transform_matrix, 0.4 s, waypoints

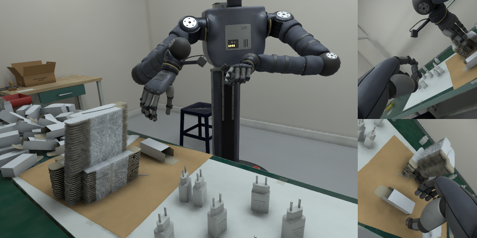R 563 -386 136, -8 -9 -99, 74 -68 1, 53, tips 15 13 125, 20 81 125, 4 81 125, -12 82 122, -28 84 109. L 477 -120 173, 61 -29 -74, -60 44 -67, 0, tips 33 -78 94, 28 -110 121, 6 -40 64, -10 -37 59, -22 -37 55. Camera 1337 -376 374, -95 6 -32, 8 100 -6
right matrix: 0.672 0.737 -0.075 0.563 0.731 -0.676 -0.095 -0.386 -0.121 0.009 -0.993 0.136; gripper: 0.053; thumb: 0.015 0.013 0.125; index: 0.020 0.081 0.125; middle: 0.004 0.081 0.125; ring: -0.012 0.082 0.122; little: -0.028 0.084 0.109
left matrix: -0.520 -0.596 0.612 0.477 -0.848 0.444 -0.289 -0.120 -0.100 -0.670 -0.736 0.173; gripper: 0.000; thumb: 0.033 -0.078 0.094; index: 0.028 -0.110 0.121; middle: 0.006 -0.040 0.064; ring: -0.010 -0.037 0.059; little: -0.022 -0.037 0.055

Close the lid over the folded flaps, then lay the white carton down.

right matrix: 0.678 0.730 -0.085 0.555 0.725 -0.683 -0.085 -0.378 -0.120 -0.005 -0.993 0.149; gripper: 0.054; thumb: 0.015 0.012 0.125; little: -0.027 0.083 0.109
left matrix: -0.522 -0.598 0.608 0.476 -0.847 0.445 -0.289 -0.120 -0.098 -0.666 -0.739 0.173; index: 0.029 -0.110 0.121; middle: 0.006 -0.041 0.063; little: -0.022 -0.038 0.055
